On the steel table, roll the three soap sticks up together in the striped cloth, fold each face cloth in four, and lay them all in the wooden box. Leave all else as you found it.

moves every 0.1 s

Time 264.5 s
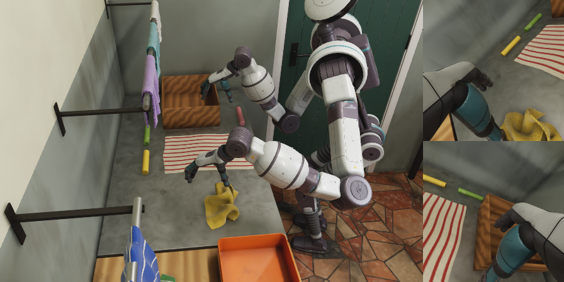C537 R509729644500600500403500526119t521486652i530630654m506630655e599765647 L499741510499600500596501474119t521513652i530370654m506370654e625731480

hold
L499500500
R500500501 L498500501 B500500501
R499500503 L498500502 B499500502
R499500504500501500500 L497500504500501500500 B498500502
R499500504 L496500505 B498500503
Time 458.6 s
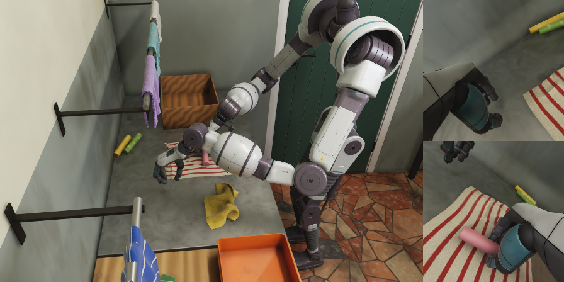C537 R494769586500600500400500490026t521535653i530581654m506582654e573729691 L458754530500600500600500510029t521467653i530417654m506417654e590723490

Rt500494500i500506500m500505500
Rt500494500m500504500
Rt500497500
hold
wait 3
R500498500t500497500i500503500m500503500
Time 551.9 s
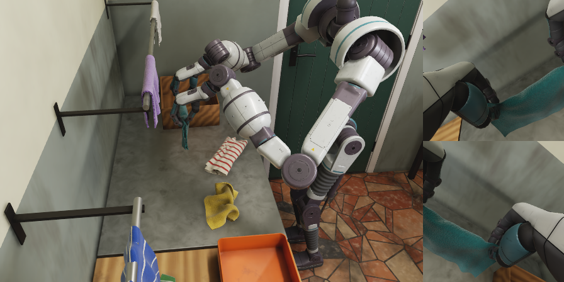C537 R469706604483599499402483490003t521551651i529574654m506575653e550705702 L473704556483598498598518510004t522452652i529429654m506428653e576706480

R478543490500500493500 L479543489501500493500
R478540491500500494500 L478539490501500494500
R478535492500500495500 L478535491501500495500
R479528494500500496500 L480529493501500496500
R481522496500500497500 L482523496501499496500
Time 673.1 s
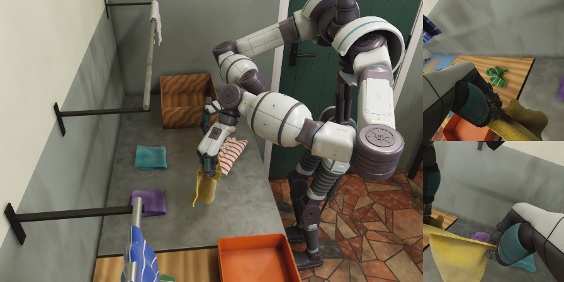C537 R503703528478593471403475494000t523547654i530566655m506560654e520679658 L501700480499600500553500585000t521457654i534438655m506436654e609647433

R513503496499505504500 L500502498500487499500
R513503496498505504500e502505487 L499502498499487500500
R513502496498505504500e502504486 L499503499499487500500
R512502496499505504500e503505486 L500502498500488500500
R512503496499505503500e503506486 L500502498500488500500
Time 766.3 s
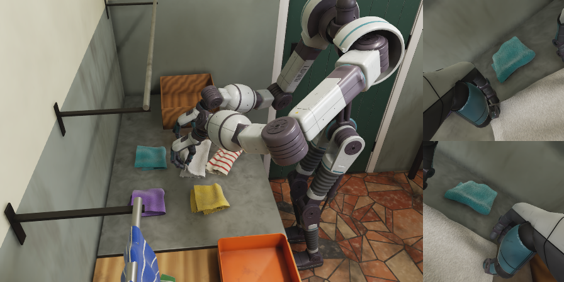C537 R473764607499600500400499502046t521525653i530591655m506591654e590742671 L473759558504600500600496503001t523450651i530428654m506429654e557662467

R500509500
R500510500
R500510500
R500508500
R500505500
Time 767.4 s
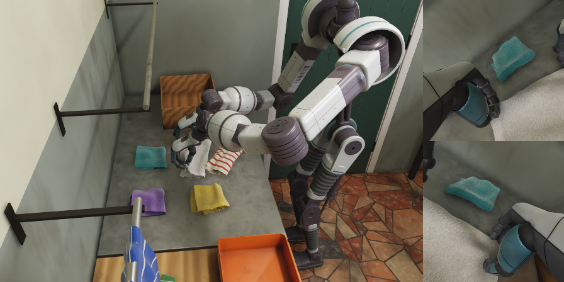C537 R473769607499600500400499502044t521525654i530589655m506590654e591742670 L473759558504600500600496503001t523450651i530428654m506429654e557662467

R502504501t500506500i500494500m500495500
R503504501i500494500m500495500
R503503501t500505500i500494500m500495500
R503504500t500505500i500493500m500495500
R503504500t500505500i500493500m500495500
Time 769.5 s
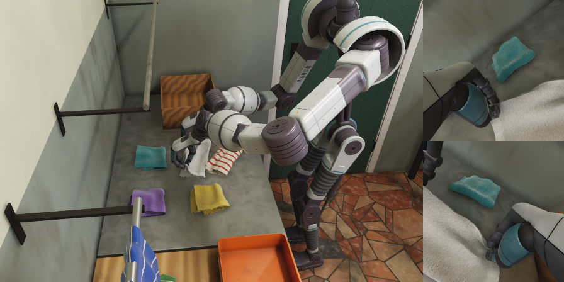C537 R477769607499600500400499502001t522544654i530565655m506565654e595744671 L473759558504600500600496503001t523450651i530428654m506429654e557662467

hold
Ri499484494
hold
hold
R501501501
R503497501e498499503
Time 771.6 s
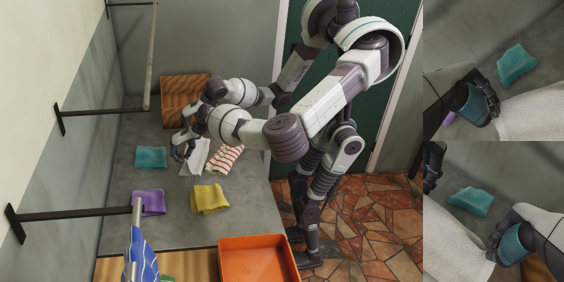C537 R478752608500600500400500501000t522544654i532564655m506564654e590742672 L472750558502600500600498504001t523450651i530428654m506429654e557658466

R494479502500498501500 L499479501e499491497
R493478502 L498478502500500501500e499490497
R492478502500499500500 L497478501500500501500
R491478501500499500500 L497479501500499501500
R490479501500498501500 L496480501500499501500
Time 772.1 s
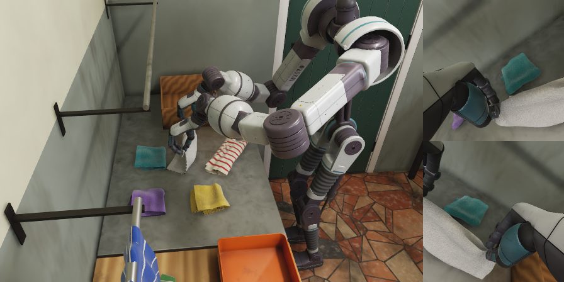C537 R474740609498600500400498498000t522544654i532564655m506564654e582739671 L471738559500600500600500506001t523450651i530428654m506429654e557653464

R489481501 L494480501499499502500
R487479501500499501500 L492478501499499502500
R486479501500498501500 L491479502500499501500e496488502
R485479501 L490479502500499501500e495488502
R484480501500499501500 L489479501500499502500e496489502
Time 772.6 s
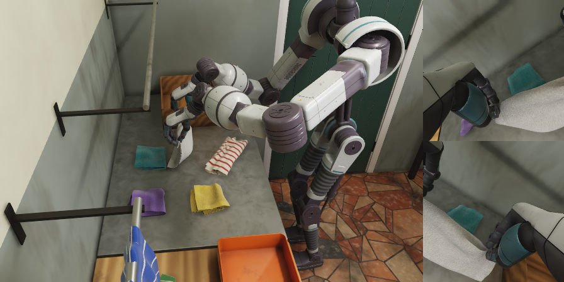C537 R467729609496600500400496496000t522544654i532564655m506564654e573735670 L466727559496600499600504507001t523450651i530428654m506429654e556648465

R485482501500499501500 L490482501500499502500
R485482501500498502500 L489481501
R486484500 L490483501500499501500
R485485500500498501500 L491485501
R485485500 L490485501500499501500
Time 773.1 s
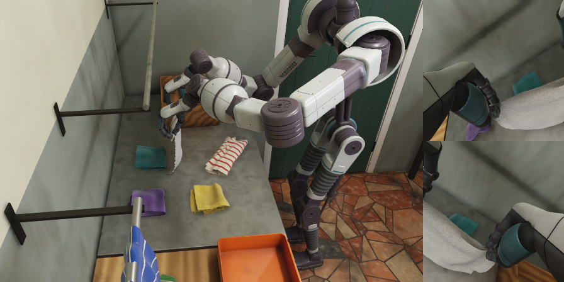C537 R459720610495600500400495493000t522544654i532564655m506564654e565730669 L461718560494600499599506509001t523450651i530428654m506429654e554645466

R485486501500499501500 L489485501500499501500
R486487501500499501500 L490486501500499501500
R486488500500498501500 L491487501e495491504
R489490500 L493491500
R493493500 L495494500
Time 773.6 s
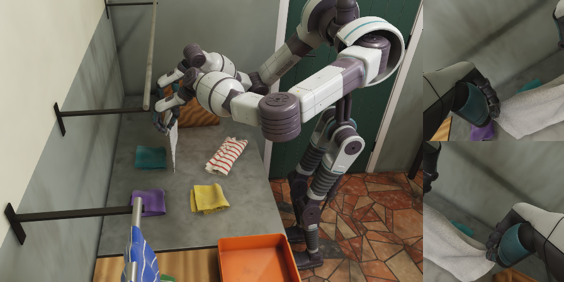C537 R452714610494600500401494490000t522544654i532564655m506564654e558725668 L456712560493600499599507510001t523450651i530428654m506429654e552641467

R496497500 L497496500
R499499500
hold
hold
hold
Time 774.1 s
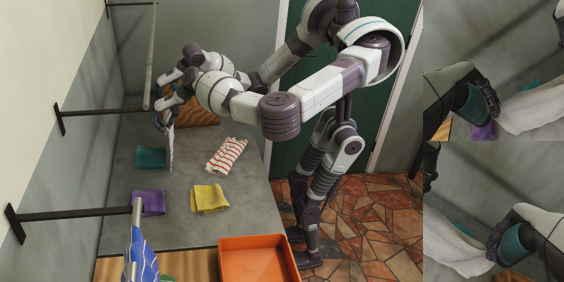C537 R451714610493600500401493490000t522544654i532564655m506564654e557725668 L456711560493600499599507510001t523450651i530428654m506429654e551641468

hold
hold
hold
hold
hold
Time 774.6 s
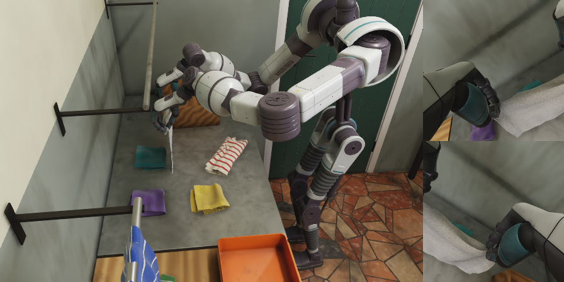C537 R451714610493600500401493490000t522544654i532564655m506564654e557725668 L456711560493600499599507510001t523450651i530428654m506429654e551641468

hold
hold
hold
hold
hold
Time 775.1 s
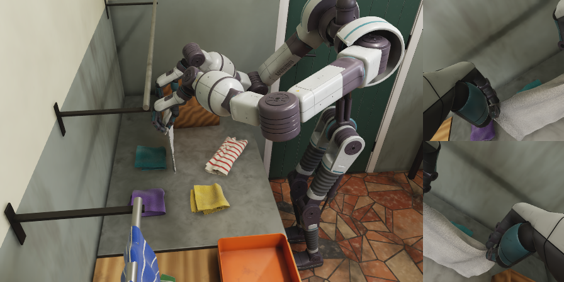C537 R451714610493600500401493490000t522544654i532564655m506564654e557725668 L456711560493600499599507510001t523450651i530428654m506429654e551641468

hold
hold
hold
hold
hold
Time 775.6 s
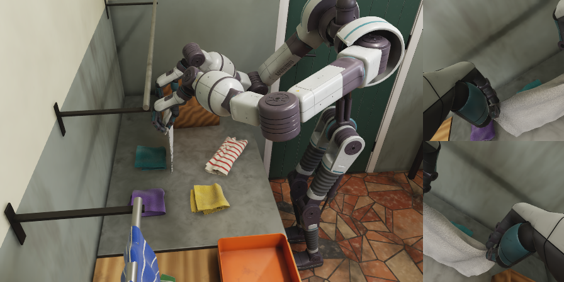C537 R451714610493600500401493490000t522544654i532564655m506564654e557725668 L456711560493600499599507510001t523450651i530428654m506429654e551641468

hold
hold
hold
hold
hold
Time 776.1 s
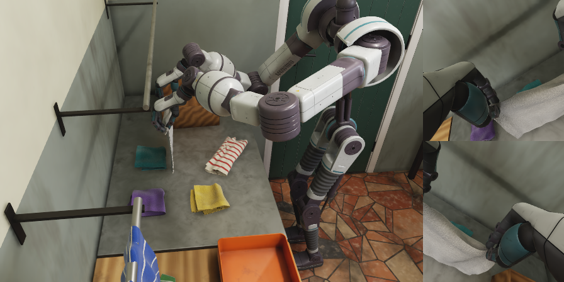C537 R451714610493600500401493490000t522544654i532564655m506564654e557725668 L456711560493600499599507510001t523450651i530428654m506429654e551641468

hold
hold
hold
hold
hold
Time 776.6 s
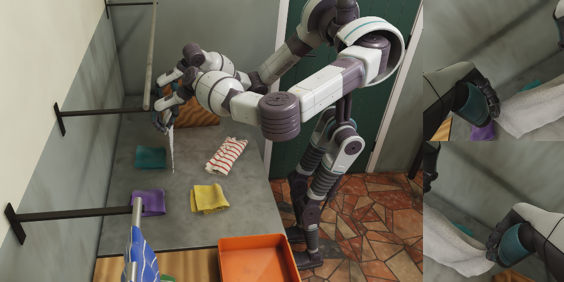C537 R451714610493600500401493490000t522544654i532564655m506564654e557725668 L456711560493600499599507510001t523450651i530428654m506429654e551641468

hold
hold
hold
hold
hold
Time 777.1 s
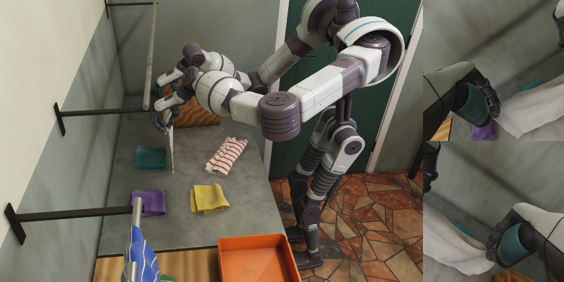C537 R451714610493600500401493490000t522544654i532564655m506564654e557725668 L456711560493600499599507510001t523450651i530428654m506429654e551641468

hold
hold
hold
hold
hold
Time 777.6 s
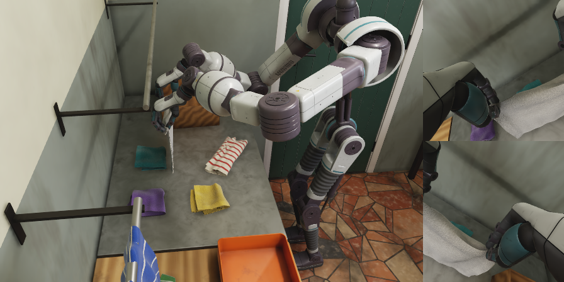C537 R451714610493600500401493490000t522544654i532564655m506564654e557725668 L456711560493600499599507510001t523450651i530428654m506429654e551641468

hold
hold
hold
hold
hold
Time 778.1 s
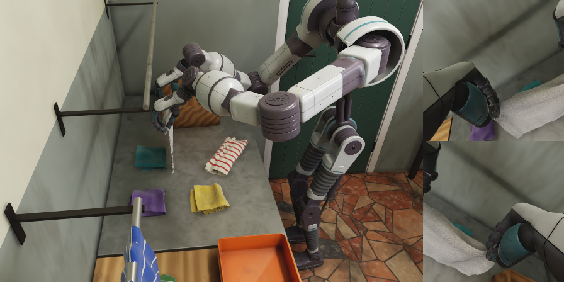C537 R451714610493600500401493490000t522544654i532564655m506564654e557725668 L456711560493600499599507510001t523450651i530428654m506429654e551641468

R500504500 L500504500
R500508500 L500509500
R500512500 L501514500
R501512500 L501514500
R504512501 L504513500
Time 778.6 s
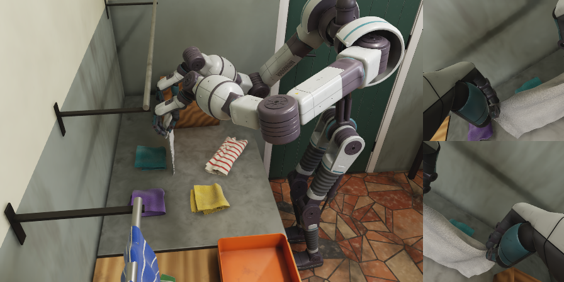C537 R451719610494600500401494490000t522544654i532564655m506564654e559726668 L456717560493600499599507510001t523450651i530428654m506429654e551644468

R508511501 L509512501
R514511501e513507509 L514511502
R519511501e516509510 L518511502
R519511502 L519511502
R518513502 L518513501e504504496
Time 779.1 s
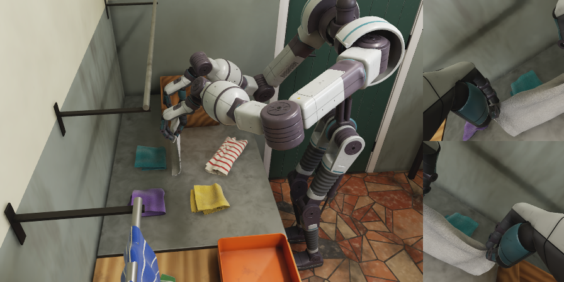C537 R460725611493600500401493490000t522544654i532564655m506564654e567731672 L464723561493600499599507510001t523450651i530428654m506429654e554647466

R516512502 L516512501
R515513502 L515512502
R515512501 L515513502
R516513501 L516513502
R516513501 L517513501499499500500
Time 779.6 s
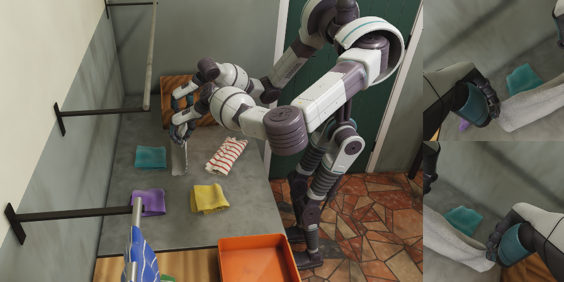C537 R468731611493600500401493490000t522544654i532564655m506564654e575735675 L472729562493600499599507510001t523450651i530428654m506429654e556651464

R516513502 L517513501
R517513502 L517513502e504505498
R517513502 L516514502e504505498
R516513502 L515512502e504506498
R515513502 L515514502e504507498
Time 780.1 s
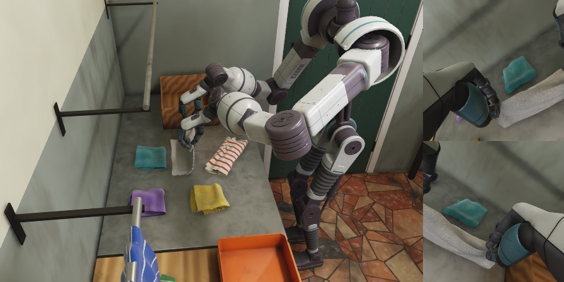C537 R477738612493600500401493490000t522544654i532564655m506564654e585739678 L481736563493600499599507511001t523450651i530428654m506429654e559654463

R513512501 L514513501
R511511501 L512511501
R511512501 L511511501
R510511501 L509511501
R508509501 L508509501
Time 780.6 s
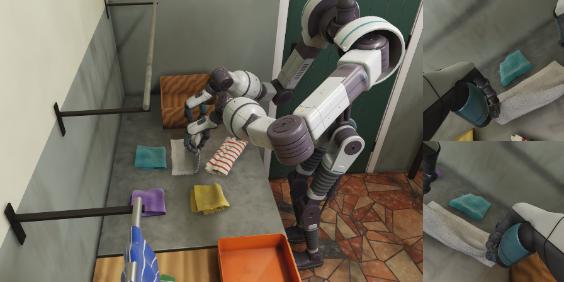C537 R483744613493600500401493490000t522544654i532564655m506564654e592741680 L487742563493600499599507511001t523450651i530428654m506429654e560658463

R505506501 L505507501
hold
R501502500 L501502500
hold
hold
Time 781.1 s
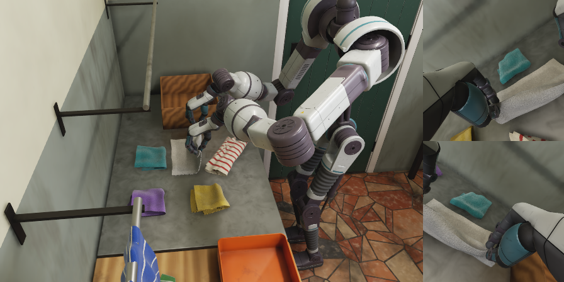C537 R484745613493600500401493490000t522544654i532564655m506564654e594741681 L488743563493600499599507511001t523450651i530428654m506429654e561659463

hold
R499502500 L498502500
R498505499 L497505500
R496508499500500499500 L495508500500500499500
R495509499 L494510499e496501503
R494510499500500498500 L493511499500500498500
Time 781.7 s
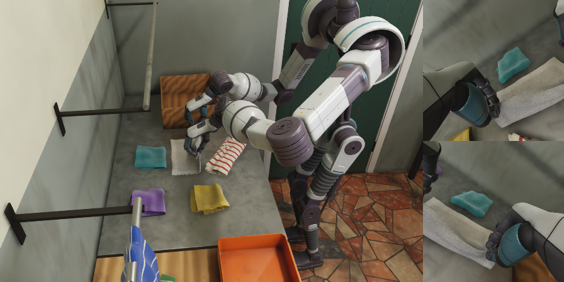C537 R482748613494600500401494490000t522544654i532564655m506564654e594741680 L486746563494600499599506511001t523450651i530428654m506429654e560660464

R494511499 L492512499
R493510499500500498500 L491510499501500498500
R492511499500500497500 L491511499501500497500
R491511499500500497500 L490511499501500497500
R489511499500500497500 L489511499500500497500i500511496
